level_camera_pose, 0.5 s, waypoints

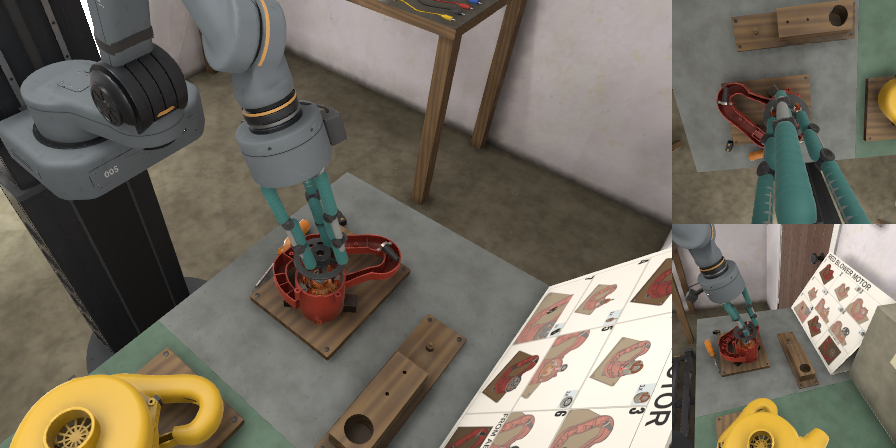R -6 521 437, 28 94 -17, -8 -15 -99, 35. Camera 670, 1 73 68, 100 -2 0
R498630359528594483492485401035

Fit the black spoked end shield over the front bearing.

R499632359528594483492485401030
